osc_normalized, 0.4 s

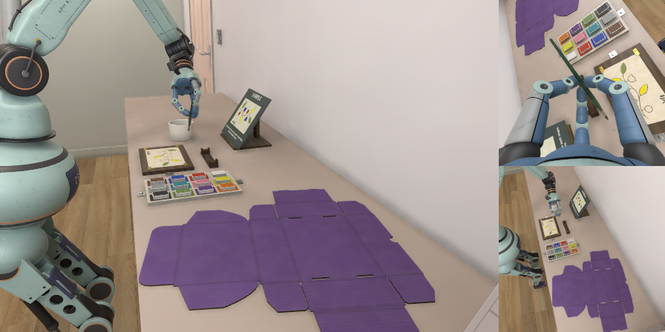R 412 31 159, 0 -72 -69, -48 60 -64, 10, tips 0 -13 146, 10 6 145, -11 7 146. Base. Camera 237 -1127 418, 28 89 -35, 96 -30 0

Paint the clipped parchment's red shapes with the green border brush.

[-0.006, -0.601, -0.027, 0.065, -0.001, -0.003, 1.00, 0.000, 0.000, 0.000, 0.000, 0.000, 0.000, 0.000, 0.000, 0.000, 0.000, 0.000, 0.000]
